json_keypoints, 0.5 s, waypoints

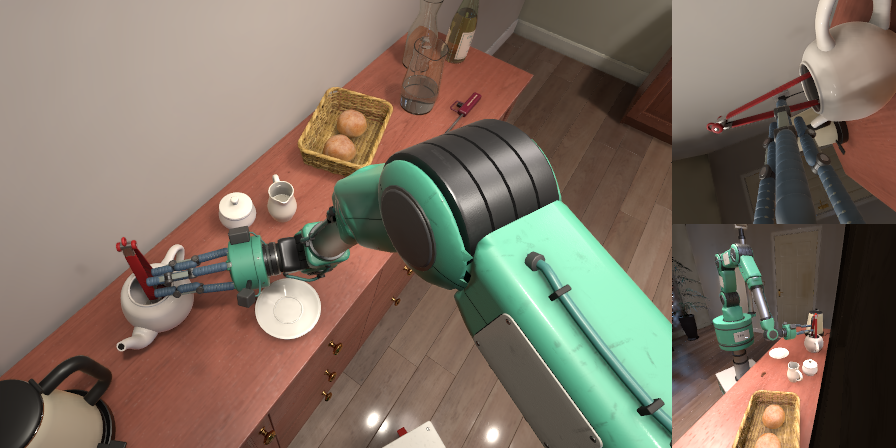R 668 302 169, 25 97 -7, 37 -17 -91, 30. Camera 210 218 930, 47 -30 -83, -46 -89 6
{"arm": {"points": [637.3, 186.6, 178.0, 658.2, 306.5, 192.2, 676.8, 298.3, 146.5]}}

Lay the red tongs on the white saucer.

{"arm": {"points": [643.4, 208.3, 177.2, 664.3, 328.2, 191.2, 683.0, 319.9, 145.6]}}
